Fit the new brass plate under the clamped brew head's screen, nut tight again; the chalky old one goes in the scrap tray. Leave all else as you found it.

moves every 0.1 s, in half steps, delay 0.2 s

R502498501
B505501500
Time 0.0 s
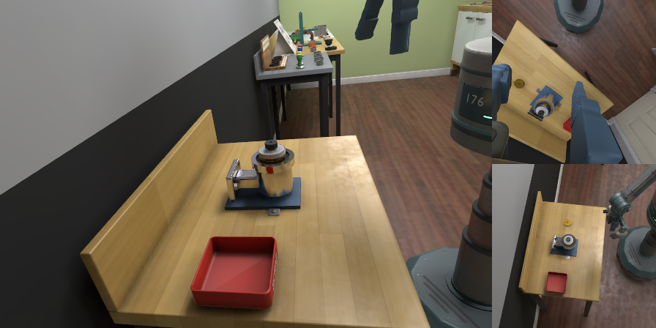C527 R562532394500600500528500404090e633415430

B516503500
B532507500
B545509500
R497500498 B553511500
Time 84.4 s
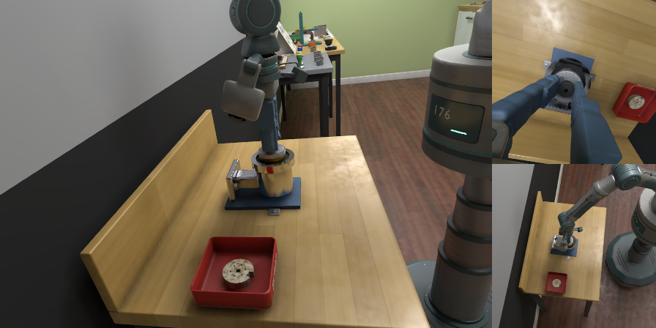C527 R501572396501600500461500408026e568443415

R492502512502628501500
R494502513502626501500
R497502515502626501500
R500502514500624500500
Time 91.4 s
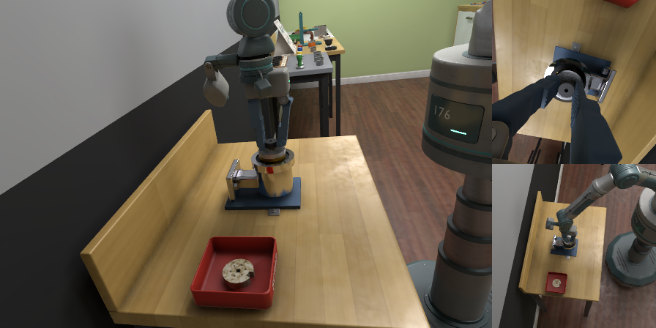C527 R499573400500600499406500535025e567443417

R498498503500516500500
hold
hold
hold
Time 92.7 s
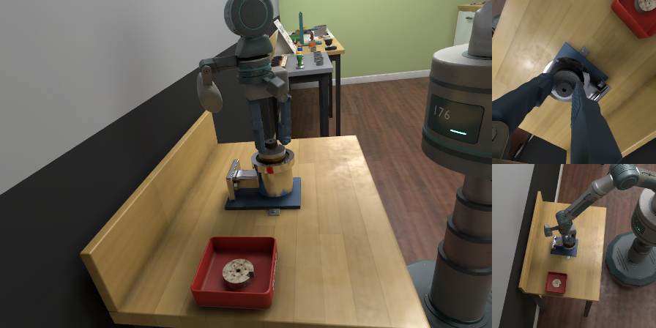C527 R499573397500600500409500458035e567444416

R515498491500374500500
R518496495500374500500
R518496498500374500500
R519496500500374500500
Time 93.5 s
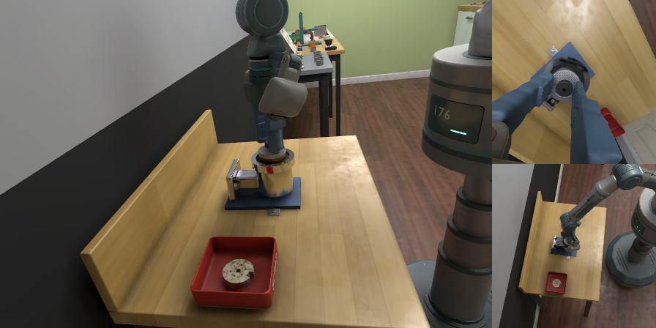C527 R505573395500600501561501421035e570441415

R508498517500372500500
R505496518500374500500
R501496517501374498500
R499498516501374498500
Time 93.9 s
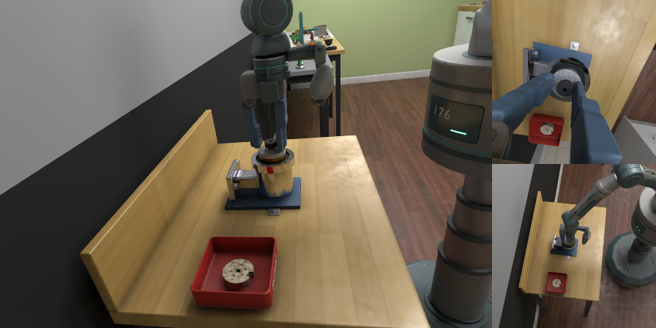C527 R506573398500600501600500498035e571440416

R495498516500374500500
R491498513500374500500
R489498510502376501500
R491498503502398501500
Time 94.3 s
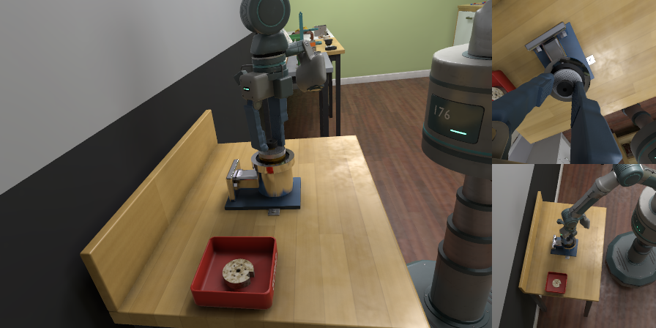C527 R505572401500600500564500577035e570440418

R493498500500424500465
R496496499500458500500
hold
hold
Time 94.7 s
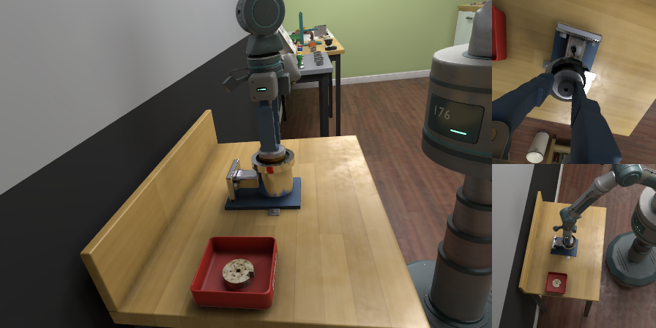C527 R503573402500600500513500599026e569441418

hold
hold
R506496499499548502500
R512498496499596502500
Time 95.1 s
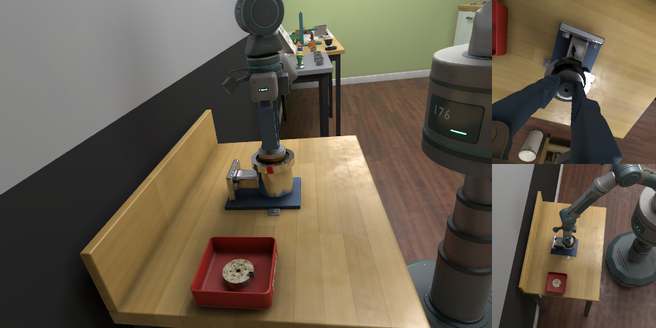C527 R503573402500600501512499599025e569441418

R513498494499622502500
R513498492497624501500
R509498489497626501500
R508498488499628502500
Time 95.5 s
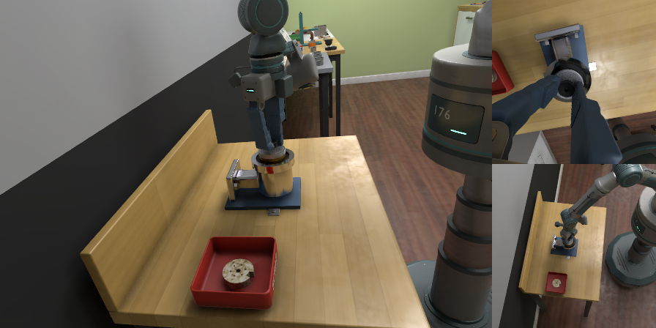C527 R505573401500600502577499564025e570440417

R504498486498628503500
R502498487498626503500
R499498487498626503500
R496498488499626502500
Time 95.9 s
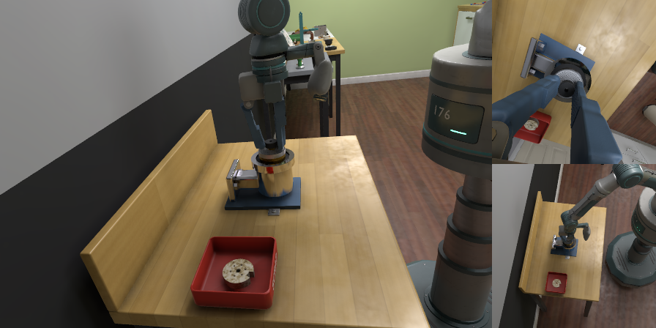C527 R505573398501600501598499480025e570441416

R494498491501626503500
R491498492501626503500
R489498495501628503500
R489498498501628503500
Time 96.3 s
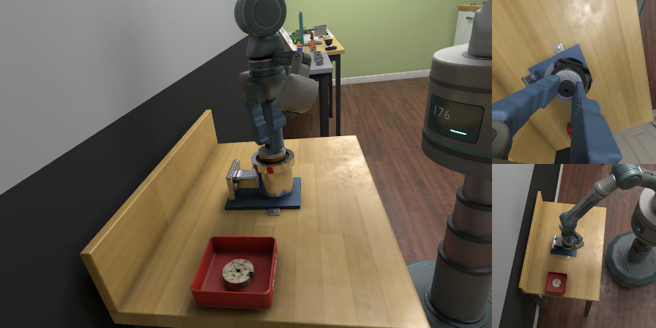C527 R503573396502600500546500411025e569442415

R490498501501626503500
R491498503502626501500
R491498506502626501500
R492498509502626501500
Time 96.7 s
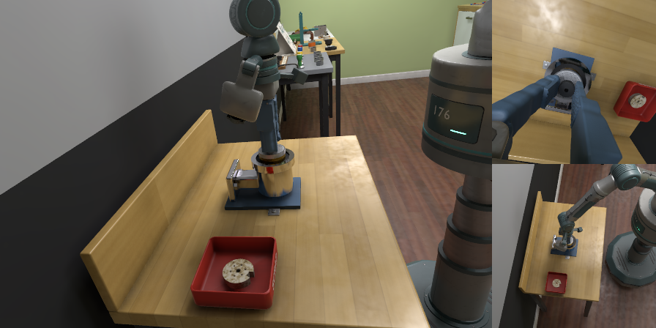C527 R501573396501600499459500409025e568443415

R493498510502626501500
R497498512502628501500
R500498512500628500500
R502498511500622500500
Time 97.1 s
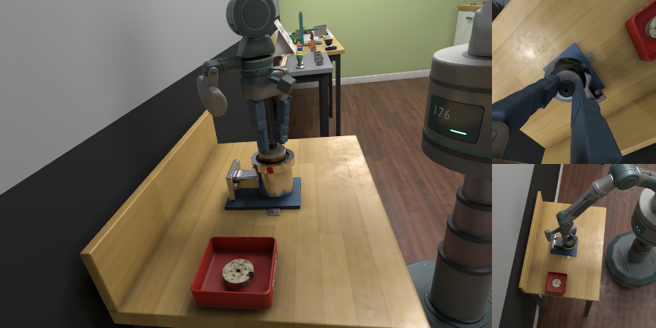C527 R499573398500600499403500475025e567444416

R505498510500602500500
R505498508500576500510
R502498504500542500500
R499498502
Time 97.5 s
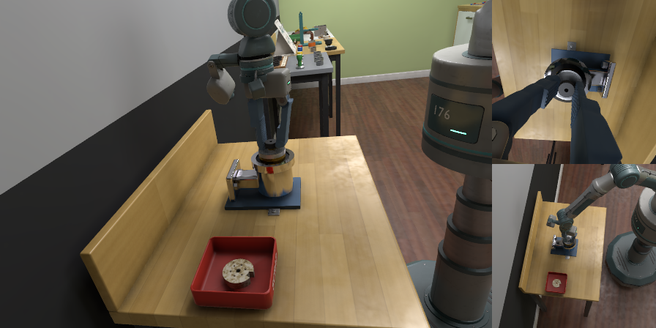C527 R499573400499600499411500546025e568443418

hold
hold
R503496502
hold
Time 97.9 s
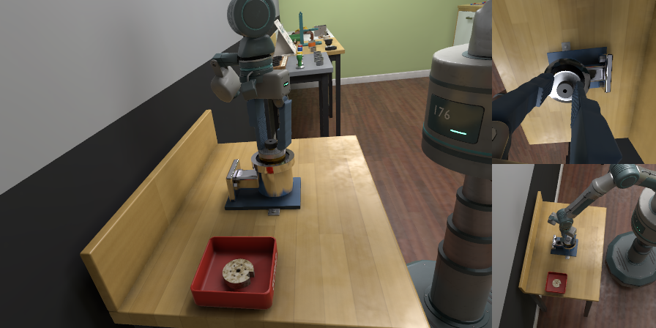C527 R499573400500600499414500551035e567443418

hold
hold
R499498494500454500500
R498498489500406500500
R498498484500378500500
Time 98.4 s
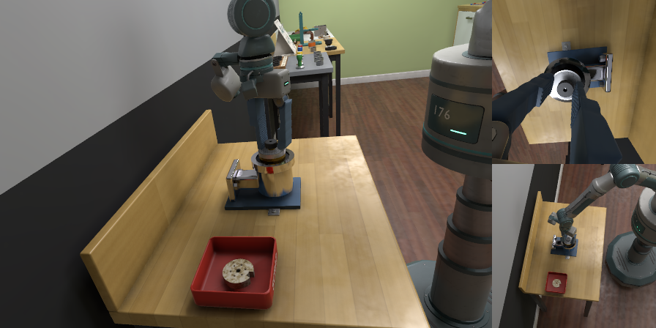C527 R499573400500600499413500550035e567443418

R504498483502374501500
R507496486502374501500
R510496485500374500500
R513498487501374498500
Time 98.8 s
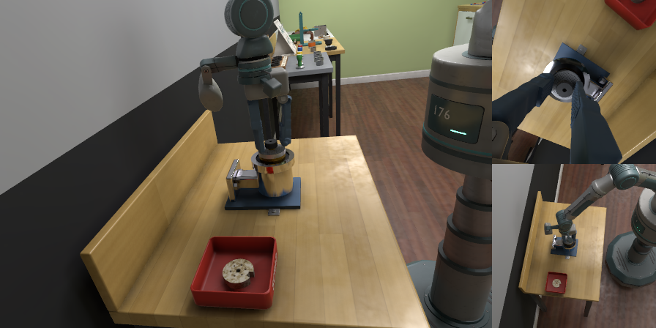C527 R499573397500600500405500468035e567444416

R515498491501374498500
R518498495500374500500
R518496498498374499500
R518496502498374499500
